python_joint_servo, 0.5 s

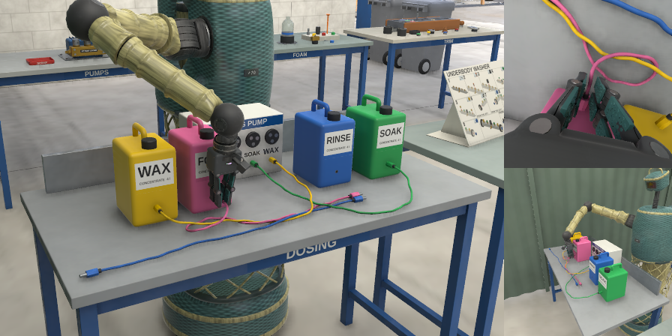R joints 117 54 41 101 107 69 36, 696 -396 62, -16 -1 -99, -1 -100 1, 16. Torso joints 693. Base. Camera 2029 -1114 719, -80 49 -35, 52 85 1
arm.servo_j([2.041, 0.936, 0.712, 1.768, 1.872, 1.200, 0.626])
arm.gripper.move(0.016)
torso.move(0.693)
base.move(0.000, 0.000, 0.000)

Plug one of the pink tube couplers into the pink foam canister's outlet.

arm.servo_j([2.042, 0.936, 0.713, 1.769, 1.873, 1.201, 0.626])
arm.gripper.move(0.029)
